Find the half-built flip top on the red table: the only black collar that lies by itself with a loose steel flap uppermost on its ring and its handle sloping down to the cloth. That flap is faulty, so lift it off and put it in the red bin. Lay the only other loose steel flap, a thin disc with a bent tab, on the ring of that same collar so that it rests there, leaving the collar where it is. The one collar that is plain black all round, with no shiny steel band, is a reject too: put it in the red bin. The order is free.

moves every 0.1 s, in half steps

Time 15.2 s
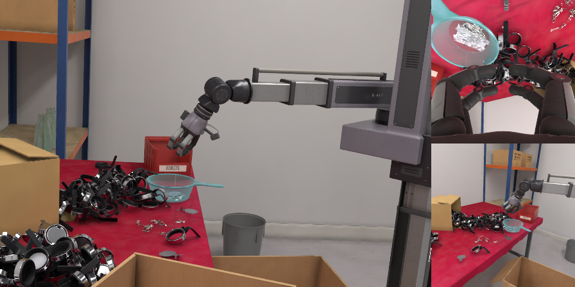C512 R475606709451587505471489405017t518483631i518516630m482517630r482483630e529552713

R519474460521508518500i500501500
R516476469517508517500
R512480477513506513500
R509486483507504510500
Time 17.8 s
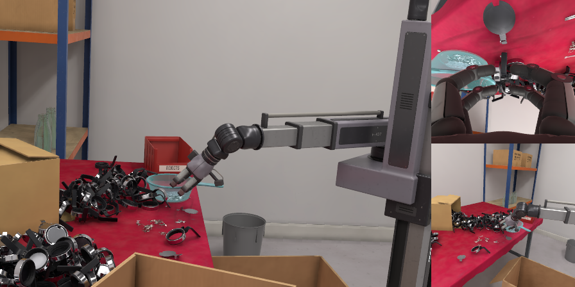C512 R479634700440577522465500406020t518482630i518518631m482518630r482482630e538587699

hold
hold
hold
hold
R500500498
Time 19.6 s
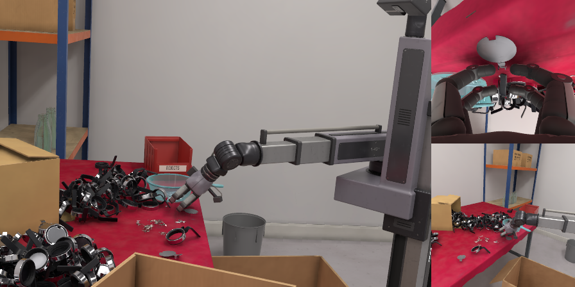C512 R479646699440576523465500406020t518482630i518518631m482518630r482482630e538599698

hold
hold
R500502500
Rt500502500i500498500m500499500r500501500
Rt500505500i500495500m500495500r500505500
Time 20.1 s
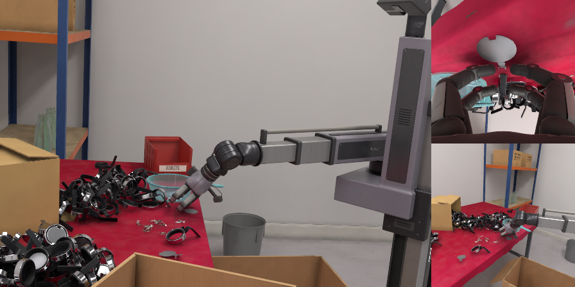C512 R479646699440577523465500406019t518482631i518518631m482518630r482483630e538599698

Rt500505500
Rt500504500i500495500m500495500r500505500
Rt500503500i500495500m500495500r500505500
Rt500503500i500495500m500495500r500505500
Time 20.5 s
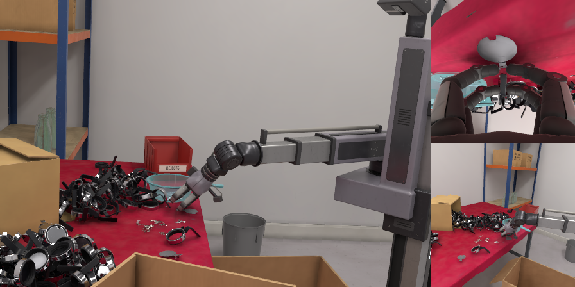C512 R479646699440576523465500406008t518488631i518512631m482512630r482488630e538599698

Rt500503500i500495500m500495500r500505500
Rt500498500i500500499m500495500r500505500
Ri500500499m500495500r500505500
Rt500502499i500496498m500499499r500501499
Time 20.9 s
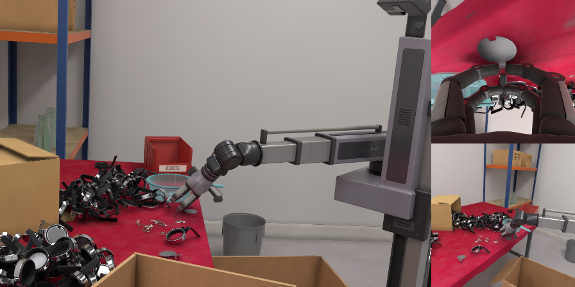C512 R479646699440577522465500406008t518487631i518511631m482507631r482493631e538599698

Rt500505498i500493497m500497497r500504497
Ri500493497m500496497
Rt500505498i500493497r500504497
Ri500492496m500495497r500505497
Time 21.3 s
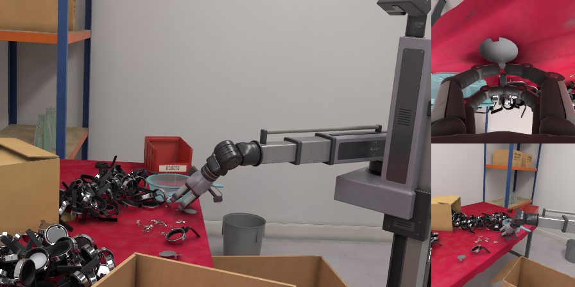C512 R479646699440577523465500406006t518488631i518510631m482506630r482494630e538599698

Rt500505497
hold
R500494500e500492500
R500484500e500482500
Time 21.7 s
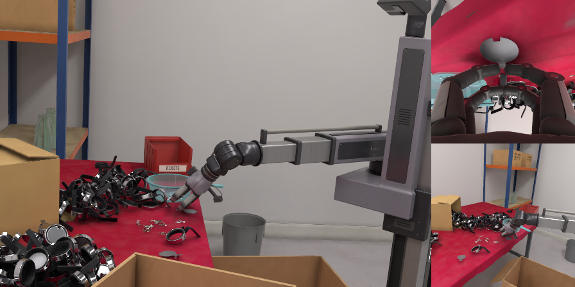C512 R479646699440577523465500406005t518489631i518510631m482506629r482494629e538599698

R500476500e500476500
R500480500e500480500
hold
hold
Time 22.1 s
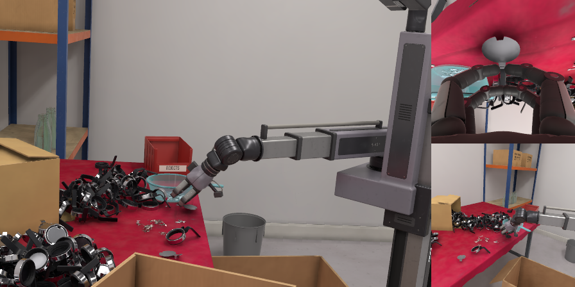C512 R479642699440577523465500406005t518489631i518510631m482506629r482494629e538595698

hold
R500498500
R500490500e498488500
R500476500e498476500
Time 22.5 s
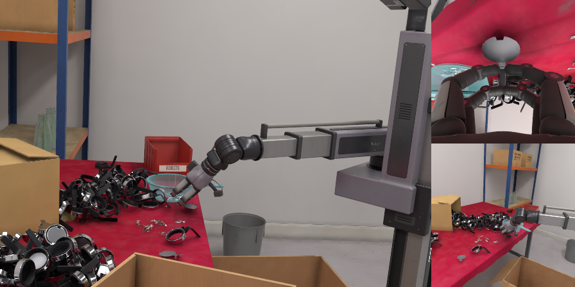C512 R479641699440577523465500406005t518489631i518510631m482506629r482494629e538595698

R500462500e500464500
R500450500e502456498
R500440500e506452498
R500442500e506454498
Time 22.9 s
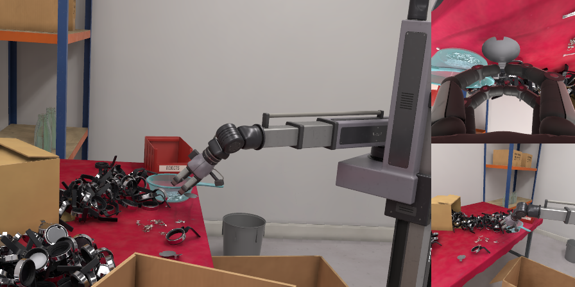C512 R479631699438575523465500406005t518489631i518510631m482506629r482494629e538586698

R500444500e502454500
R500448500e500454500
R500446500e500454500
R500448500e500454500
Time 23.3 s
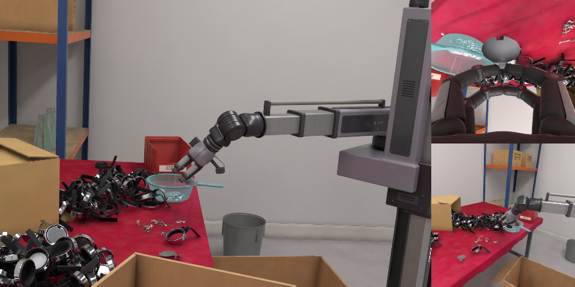C512 R479622699438575523465500406005t518489631i518510631m482506629r482494629e539576698

R500446500e500454500
R500448500e500454500
R500448500e500454500
R500448500e500454500
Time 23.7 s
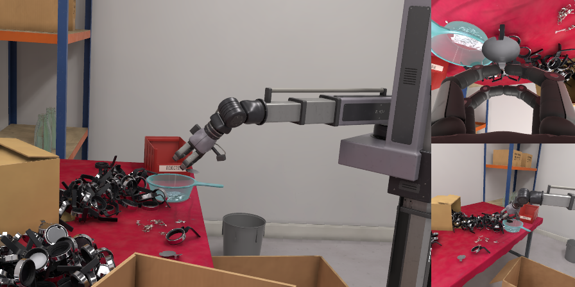C512 R479611699439575523465500406005t518489631i518510631m482506629r482494629e538566698

R500448500e500454500
R500456500e496454500
R500466500e494462502
Re496480500
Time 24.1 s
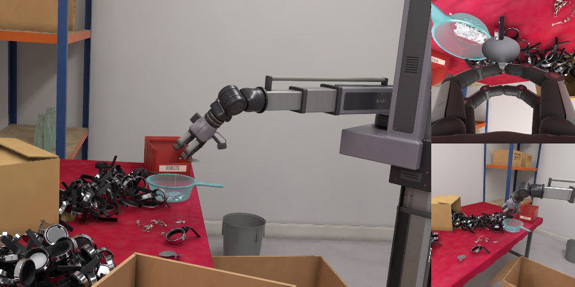C512 R479603699440576523465500406005t518489631i518510631m482506629r482494629e538556698

R500496500
hold
hold
hold
R496504524498506498500
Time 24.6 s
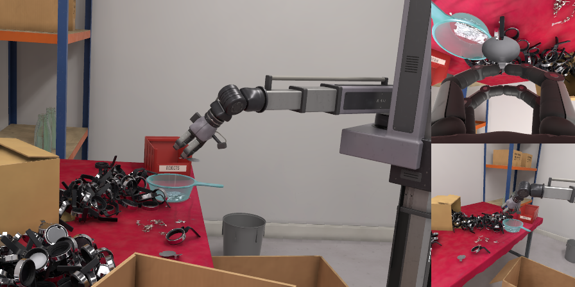C512 R479603699440577523465500406005t518489631i518510631m482506629r482494629e538556698

R491508547492512495500
R487516565483516491500
R487522569477518488500
R487524567473518488500
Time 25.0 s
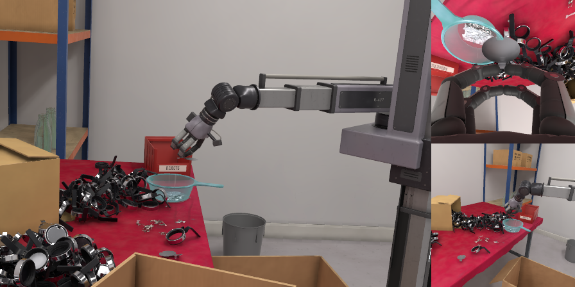C512 R477606709445581521457494410005t518489631i518510631m482506629r482494629e532556710

R489522561469518490500
R490518557469518490500
R490516557467518492500
R490512559467518494500
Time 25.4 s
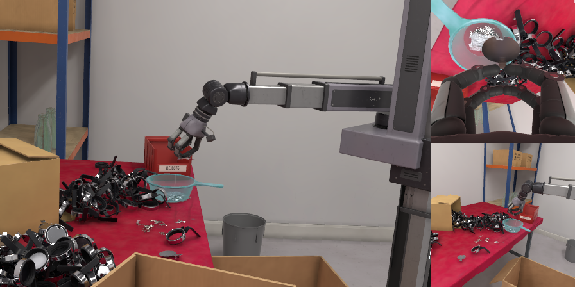C512 R475610723454589507443477421005t518489631i518510631m482506629r482494629e527556727

R491506561469518494500
R489502569470520496500
R486500581472522498500
R485498593480522500500
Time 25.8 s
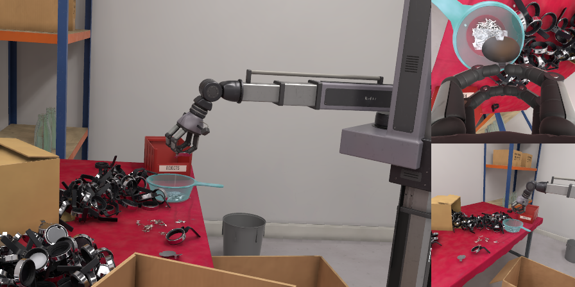C512 R473611737457590494432463437005t518489631i518510631m482506629r482494629e524556746

R484498602490522499500
R484500604496522500500
R482500606498522500500
R482500606498520500500
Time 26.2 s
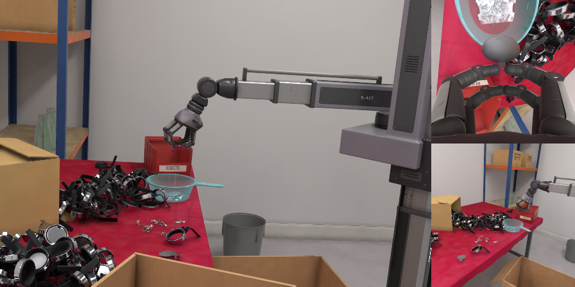C512 R469611759456590496423460450005t518489631i518510631m482506629r482494629e521556764

R482500608498520500500
R482500604502520500500
R482502602508518497500
R483506598515516491500
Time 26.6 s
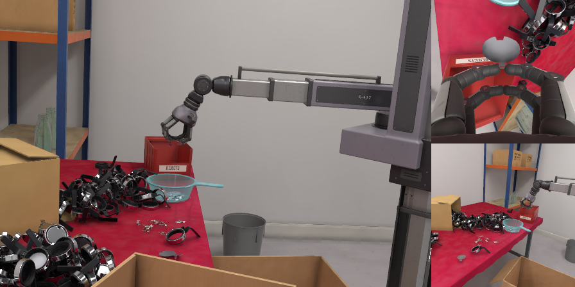C512 R466611778456590501417460460005t518489631i518510631m482506629r482494629e517556779

R483508592525512486500
R484506577531510482500
R485502569531510480500
R487498567529510480500
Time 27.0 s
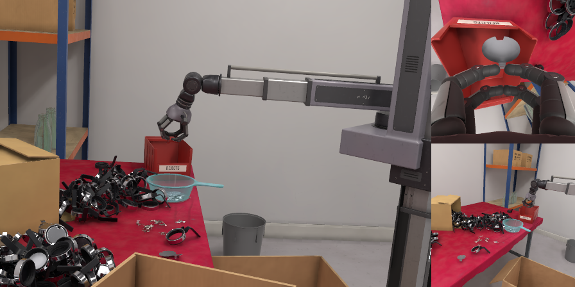C512 R462613799468592523410478462005t518489631i518510631m482506629r482494629e507556784

R485494569528512478500
R485492569523514480500
R485492569517514485500
R490496559509512489500
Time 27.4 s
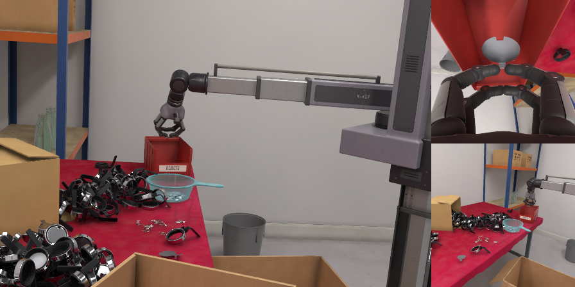C512 R460612812482591538406495468005t518489631i518510631m482506629r482494629e495556788

R493500543506510494500
R498500522502506498500
hold
hold
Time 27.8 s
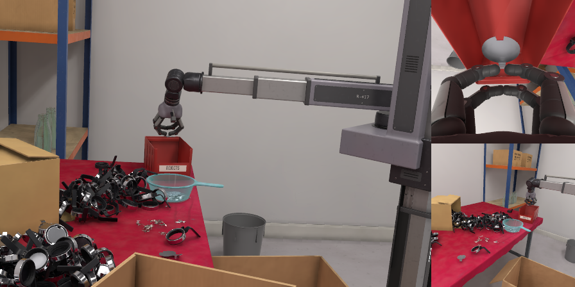C512 R459611820488590542404500473005t518489631i518510631m482506629r482494629e491556792

hold
R502500500
R506500502500502500500
hold
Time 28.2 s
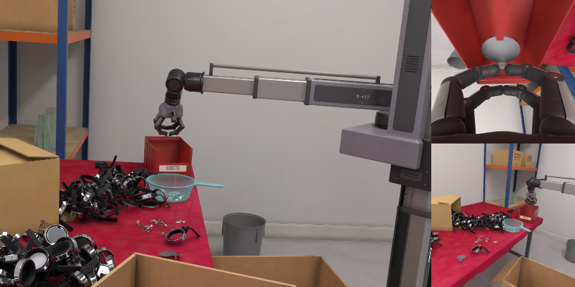C512 R460611820488590542403500474005t518489631i518510631m482506629r482494629e492556792

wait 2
R500504500
R500514500e500514500
R500528500e500528500
R500542500e500538500
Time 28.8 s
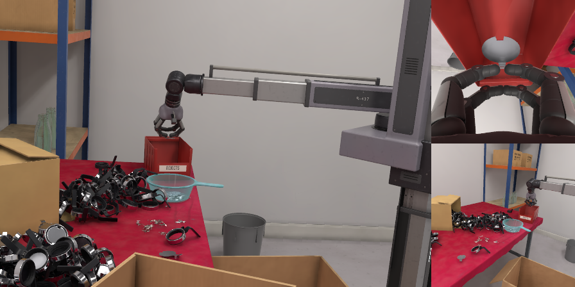C512 R460613820488590542403500474005t518489631i518510631m482506629r482494629e492559792

R500554500e498546504
R500560500e498548506
R500558500e498546504
R500558500e500546502
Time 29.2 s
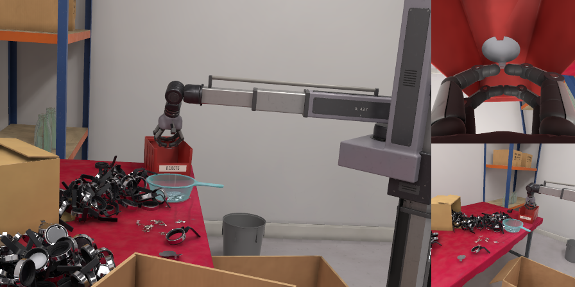C512 R460623820489591541403500474005t518489631i518510631m482506629r482494629e492569793

R500556500t500505498i500491495e500546502
R500556500e500546502
R500556500e500546500
R500556500e500546500
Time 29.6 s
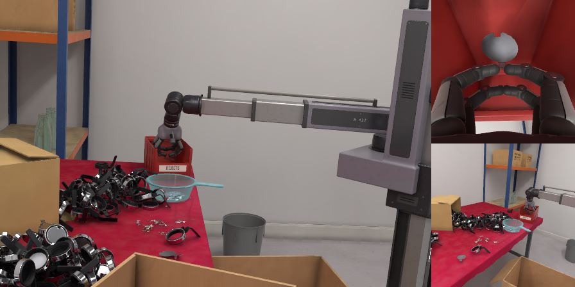C512 R460634820489591541403500474005t518488632i518509631m482506629r482494629e492579793

R500556500e500546500
R500548500e502544498
R500538500e504542494
R500520500e502522496
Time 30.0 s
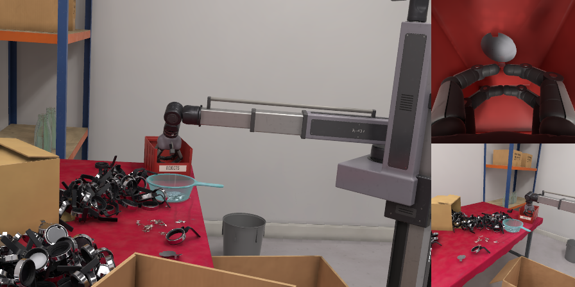C512 R460644820489590542403500474005t518488632i518509630m482506629r482494629e492588792

Rt500506496i500493497
hold
hold
hold
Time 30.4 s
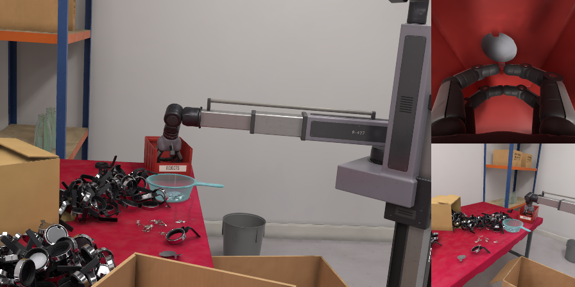C512 R460644820488590542403500474005t518488632i518509631m482506629r482494629e492589792

Rt500504497i500496498m500497499r500503499
Rt500501500i500499500m500499500r500501500
Rt500499500i500501500m500501500r500499500
Rt500498500m500502499r500498499
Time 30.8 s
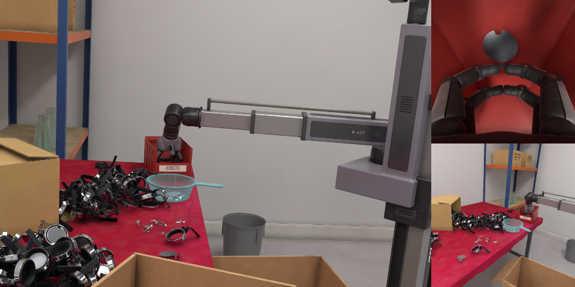C512 R460644820488590542403500474005t518488632i518509631m482506630r482494630e492589792

Rt500497500i500503500
Rt500494499i500507499m500508500r500492500
Rt500496499i500507500m500509501r500491501
hold
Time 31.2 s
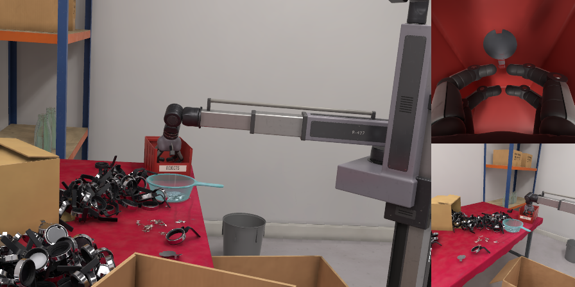C512 R460644820488590542403500474013t518483632i518513630m482511629r482489629e492589792

Rt500500499m500504501
hold
hold
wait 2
R500494500
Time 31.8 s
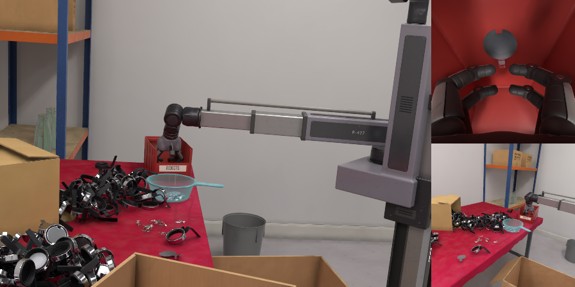C512 R460644820488590542403500474018t518483631i518516631m482516630r482483630e492589792

R500482500e500482500
R500466500e500468500
R500452500e502458498
R500442500e502452494
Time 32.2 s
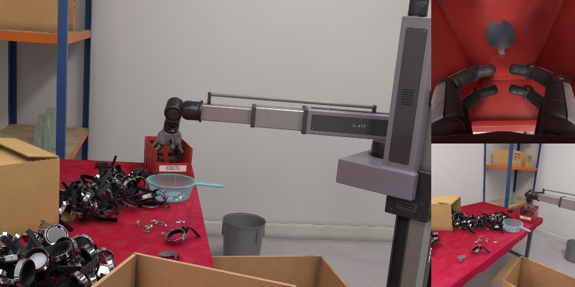C512 R460637820488590543403500474018t518483631i518516631m482516630r482483630e492583792

R500440500e503454492
R500444498e502454496
R500444500e502454498
R500446500e500454500
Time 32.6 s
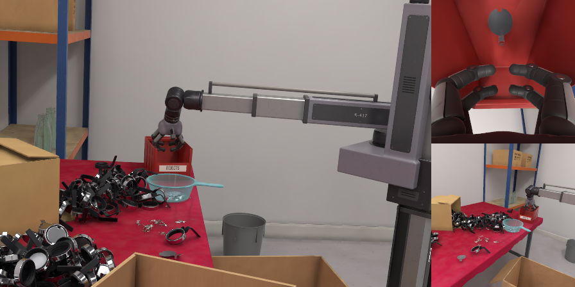C512 R460626820488589544403500474018t518483631i518516631m482516630r482483630e492573791

R500446500e500454500
R500446500e500454498
R500446500e500454500
R500454500e498454504
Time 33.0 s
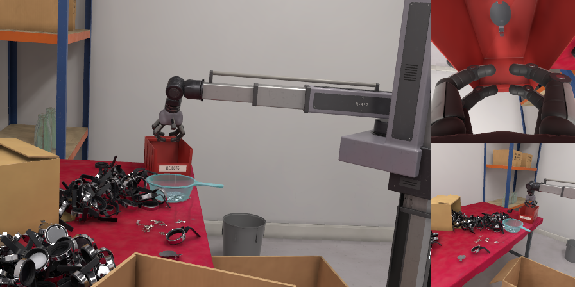C512 R460617820488589543403500474018t518483631i518516631m482516630r482483630e492563791

R500470500e498468506
hold
hold
R482504499500492502500t500499500i500502500m500502500r500499500
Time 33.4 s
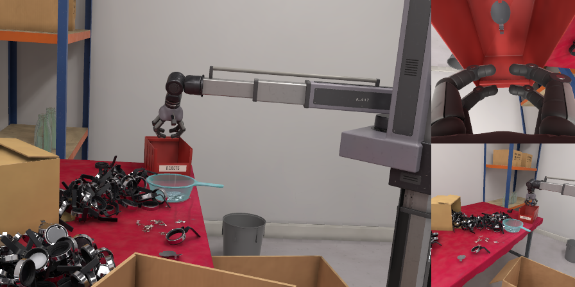C512 R460614820489590542403500474018t518483631i518516631m482516630r482483630e492559792

R464502497498484502500t500494500i500506500m500507500r500494500
R443504494494476506500i500506500
R433502493491472509500t500496500
R425502492491468509500
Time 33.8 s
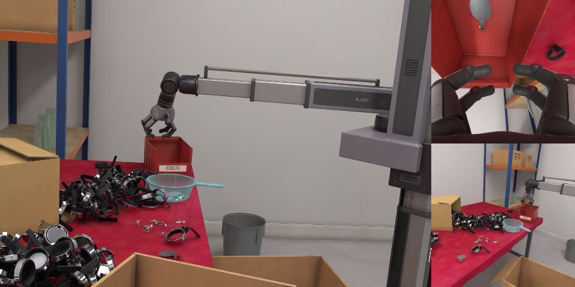C512 R447615818477591535410494457029t518477630i518522631m482523630r482478630e487559794

R423498492495468508500
R419496490500466506500
R417494490504466506500
R419494488506466504500
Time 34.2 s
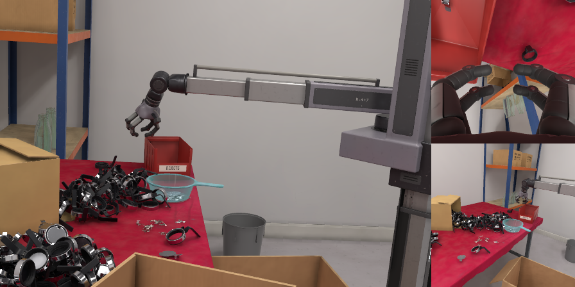C512 R430614816466590528423491436030t518477630i518523631m482523630r482477630e477559796

R421494488508468503500
R423492490510468503500
R425492490514468503500
R433490489514472503500
